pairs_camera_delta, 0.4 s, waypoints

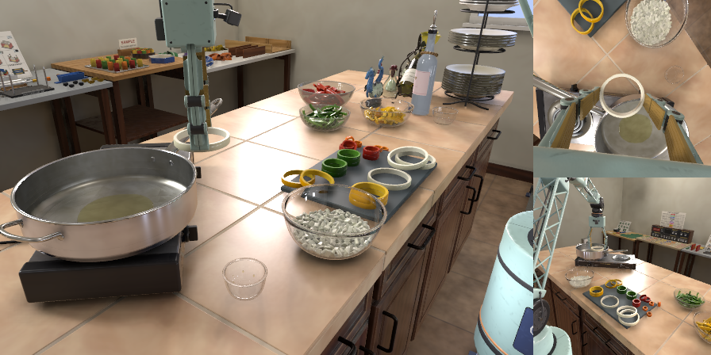R -128 -95 817, 2 90 44, 8 44 -89, 108. Base. Camera 493, 0 -90 -43

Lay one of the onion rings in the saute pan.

position x=-136 y=+33 z=-54 rotation rx=-0.5 ry=-0.4 rz=+0.9 grip=-4 | base forward=+0 left=+0 turn_left=+0.0
